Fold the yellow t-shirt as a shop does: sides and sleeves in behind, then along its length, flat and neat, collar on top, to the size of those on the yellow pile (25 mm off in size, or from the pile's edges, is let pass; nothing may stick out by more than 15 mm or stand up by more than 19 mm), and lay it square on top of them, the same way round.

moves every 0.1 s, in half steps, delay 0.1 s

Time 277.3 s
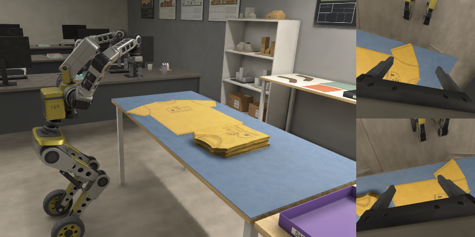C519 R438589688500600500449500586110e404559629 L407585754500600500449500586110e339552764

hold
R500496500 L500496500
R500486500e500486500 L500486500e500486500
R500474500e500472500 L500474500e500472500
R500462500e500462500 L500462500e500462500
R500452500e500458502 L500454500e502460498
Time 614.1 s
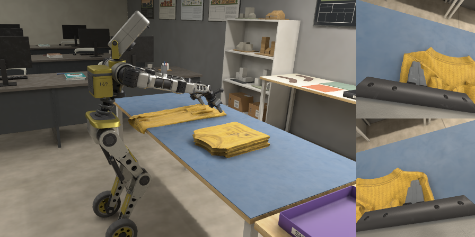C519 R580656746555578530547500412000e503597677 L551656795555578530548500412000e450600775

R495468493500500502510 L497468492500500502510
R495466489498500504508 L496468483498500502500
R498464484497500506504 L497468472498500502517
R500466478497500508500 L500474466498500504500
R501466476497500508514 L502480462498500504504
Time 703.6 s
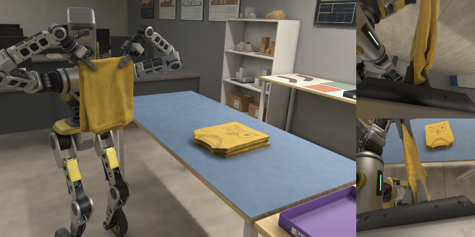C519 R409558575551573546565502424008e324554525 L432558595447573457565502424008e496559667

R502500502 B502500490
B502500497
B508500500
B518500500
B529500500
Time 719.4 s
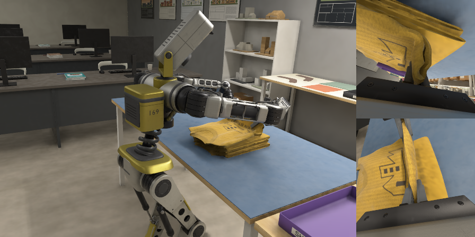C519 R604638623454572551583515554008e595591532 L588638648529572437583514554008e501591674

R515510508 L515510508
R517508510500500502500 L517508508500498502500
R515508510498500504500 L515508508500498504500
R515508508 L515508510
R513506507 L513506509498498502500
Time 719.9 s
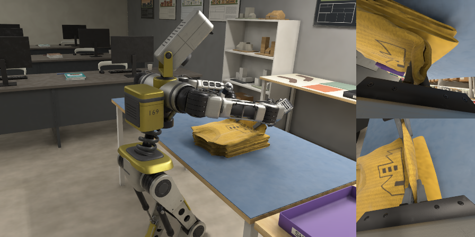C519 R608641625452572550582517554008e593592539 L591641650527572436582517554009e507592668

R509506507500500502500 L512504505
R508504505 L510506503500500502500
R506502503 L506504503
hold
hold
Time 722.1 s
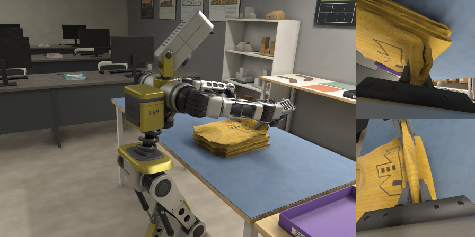C519 R611641627451572549582518554035e592592544 L594641652527572436582518555034e512592663

R506484503507500489500 L506484501507500487500
R506486503507500489500 L506486505507500487500
R506492505507500491503 L508492505507500491503
R510496505507500491500 L510496505507500491500
R510496505507500489500 L509496507507500491500
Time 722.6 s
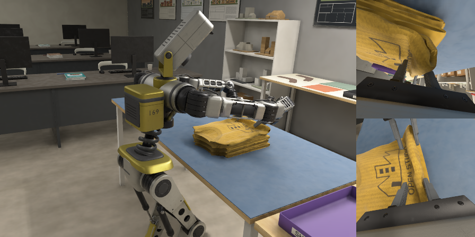C519 R612638628458573554583507555041e593591540 L596638653534573441583506555041e508591668

R511496507507500489500 L509494509507500489500
R513494507509500487500 L511494507507500487500
R515494508509500487500 L513496509508500485500
R515496508510500485500 L515496512510500485500
R519498510510500483500 L517496514512500485500
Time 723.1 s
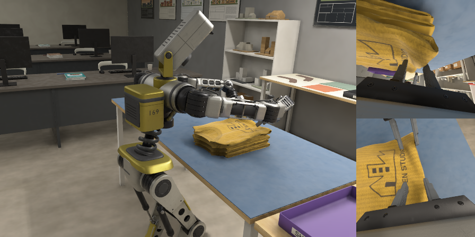C519 R616637630467573560583492555041e594590537 L599637655543573446583492555041e506591670

R521496510512500483500 L516494516512500483500
R523494509512500483500 L516494518512500481500
R523492507510502483500 L516492518512500483500
R524484505510502481500 L516484520512498485500
R526474501508502481500 L512474523514498485500
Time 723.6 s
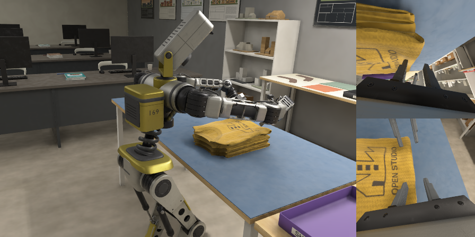C519 R622635632479571567580473553041e594591535 L604635660554571454581473553041e503591672

R523466494504502484500 L504466523515498490500
R517464488497502488500 L496464522513496495500
R508462481493504491500 L486460517510496503500
R503458476489506493500 L479458512509496509500
R497456474488504495500e504454478 L473456507509494509500
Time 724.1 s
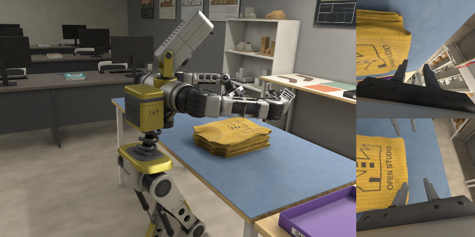C519 R626626629490574567578464551041e596585530 L603625665558573464578464551041e500585675

R493456471488504497500 L469458505509494509500
R491460471488504497500 L470460503509496511500
R489464471486504497500 L470464501507498511500
R487468472488504499500 L468468499505498511500e479466508
R485470472490502501500 L466470496505496511500e483466506
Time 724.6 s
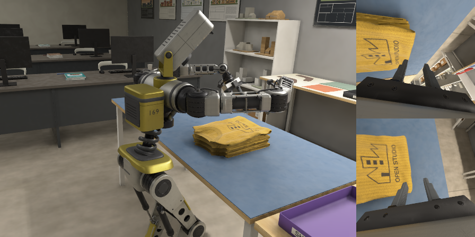C519 R624615621496581558579467552041e596575524 L594615666552581473579467552041e494575679

R483474470490502501500 L466472496505496509500e483468506
R481474472490502501500 L466476494503498508500
R479476474490502499500 L467476492503498508500
R479480474490502499500 L467480490503498508500
R479482474492502501500 L469482491503498508500
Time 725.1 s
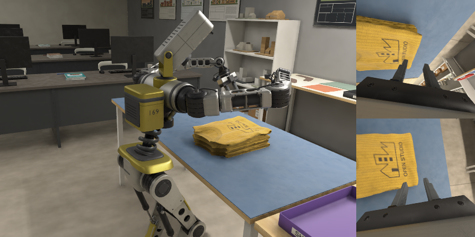C519 R619608613497586551580471553041e595569519 L585607665546586478580471553041e489567681

R480484476492502501500 L469484493503500508500
R480486478492502499500 L471486491503500506500
R480488480494502499500 L475488491501498506500
R484490482496500502500 L477492493501498506500
R488492485496500502500 L481492494
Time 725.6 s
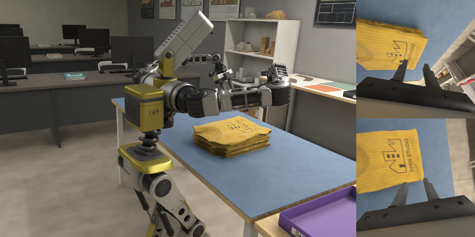C519 R614604607498589545581475553041e594565514 L577603662541589480581475554041e484563682

L488496497502500502500
R496498498
hold
hold
L497502490500500502500
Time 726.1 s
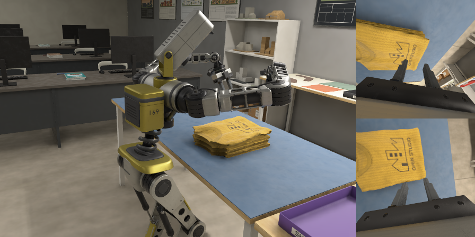C519 R612603605498590544581476554041e594564513 L575603662539590482581476554041e482562682

L494506481502500504503
L493510475501500506500
L491512473501500506500
L489516469503498508500
L489518467503498508500
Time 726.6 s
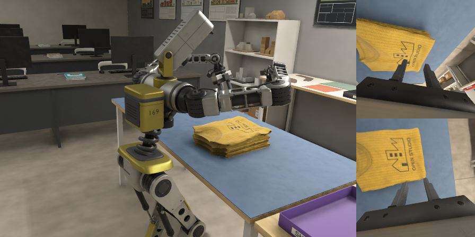C519 R612603606498590544581476554041e594564513 L573605656535592483582479553044e483561681

L488522463503500510500
L486526462505500511500
L486528462505500511500
L484530460505498513500
L484534462505498513500
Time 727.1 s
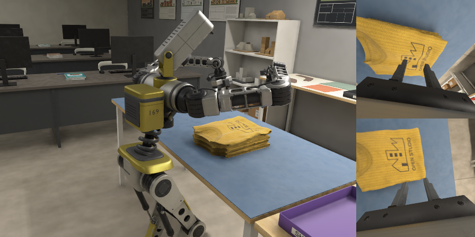C519 R612603606498590544581476554041e594564513 L570612646526596487583484554044e487560679

L486534462505500513500
L484536464503500512500
L484538464503498512500
L483540466503498512500
L483542466503500512500
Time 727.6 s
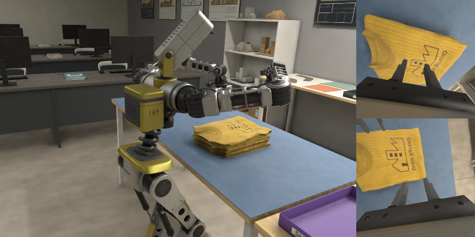C519 R612603606498590544581476554041e594564513 L565622636515598491584492554044e494560676

L485542470503500510500
L488542477503500510500
L492540483503500508500
L495540489503500508500
L499536494
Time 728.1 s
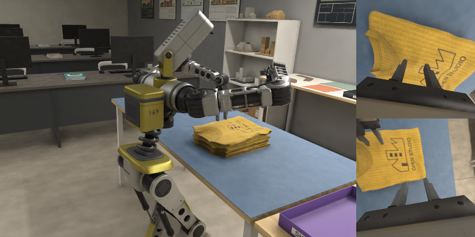C519 R612603606498590544581476554041e594564513 L562633629505600494584499554044e500564673

L500534498502500502500
L500530500
L498526500502500500500e509506495
L498522500e507500495
L500516498500500500500e504502496
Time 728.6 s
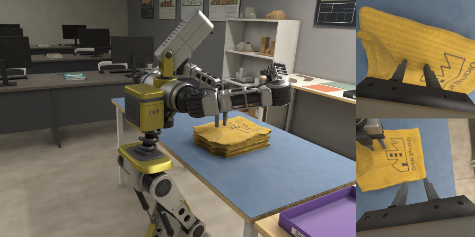C519 R612603606498590544581476554041e594564513 L562642629503600496584500554044e503567671

L500514500e502508500
L500512500
L500510500
L500510500
L500508500
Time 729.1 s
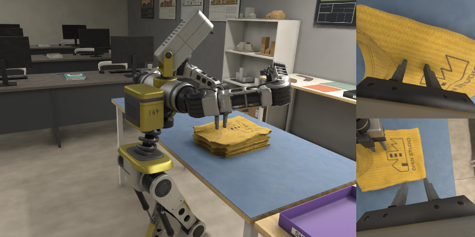C519 R612603606498590544581476554041e594564513 L562644629503600496584500554044e504568671

hold
hold
L500500500
L500494500
L500488500
L500482500
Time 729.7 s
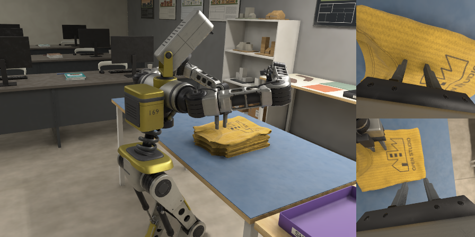C519 R612603606498590544581476554041e594564513 L562644629503600496584500554044e504568671

L500476500
L500470500
L500466502498500500500
L500462502496500498500
L503460506496500496500
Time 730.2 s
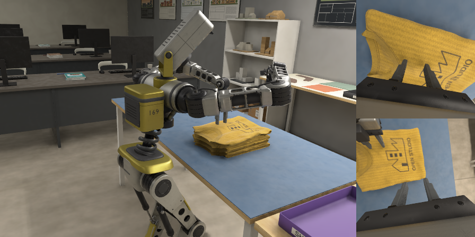C519 R612603605498590544581476554041e594564513 L562636629504600495584500554044e503565672

L507456511497500492500
L510454519497500490500
L511454525497500488500
L517452532497502488500
L518454536495502487500
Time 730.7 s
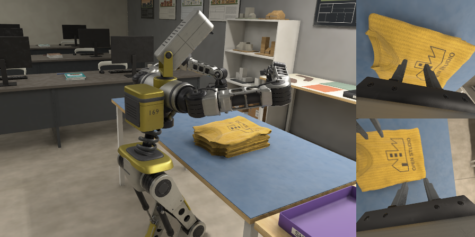C519 R612603606498590544581476554041e594564513 L564624634513599492584494554044e497561675

L518456540495500487500
L518460540495500487500
L518462540496500485500
L518466542496502485500
L515468544495502487500
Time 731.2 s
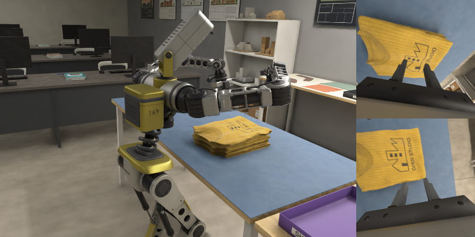C519 R612603606498590544581476554041e594564513 L569612645525596487583486554044e489559678

L516472542495500487500
L516476542495500487500
L514478540497502490500
L512482537497502492500
L513484534497500492500
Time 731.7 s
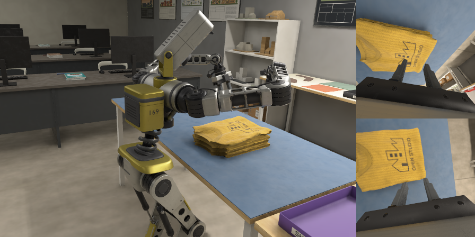C519 R612603606498590544581476554041e594564513 L573605656535592483582479553044e484561681

L511488529497500492500
L508492523499500494500
L505496513
L502498504
L500500500
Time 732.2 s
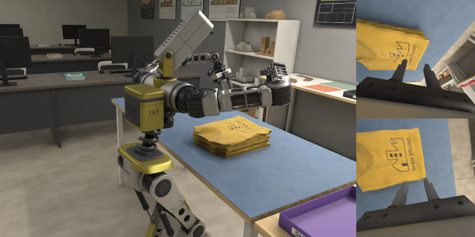C519 R612603606498590544581476554041e594564513 L575603662539590481581476553044e483562682

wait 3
R492496497500500500504 L492498495500500500503
R483492494500500500509 L483494492500500502508
R475486489500500502500 L477490490
R471484487500500504506 L475488487500500502505
R467484486 L469488485
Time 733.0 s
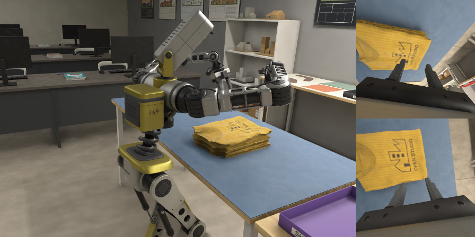C519 R609601604497590544581476554050e594564511 L572601660539590481581476554052e480562683

R461482486500500502506 L466486482500500504507
R458480483500500504500 L462486482500500504500
R456478481500500504508 L460484482500500504507e474482501
R454476481500500504500 L458484481500500504500e472484501
R450476481500500504507e490482481 L456484477500500504508
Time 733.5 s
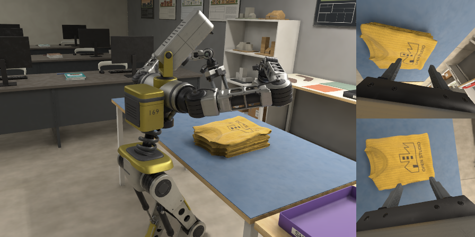C519 R598596600495590544582479553070e592562506 L563598656536591481582479554071e474559684

R450476481500500504500 L454484477500500504500
R450476481500498504508 L454482479500500504507
R450476479499498506500 L456482479499500506500
R452476479499500506507 L456482479499500506506
R452478481500500504500 L456484477
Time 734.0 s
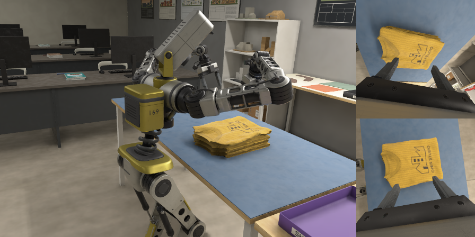C519 R585589594491590544582482554085e590559501 L550593650533592481582482554086e466556684

R454478483500500504506 L460484480500500504506
R458480483 L462486482
R461480484500500502504 L465486484500502504504
R465482486500500504500 L469488485
R469486489500500504503 L473490487500500504503
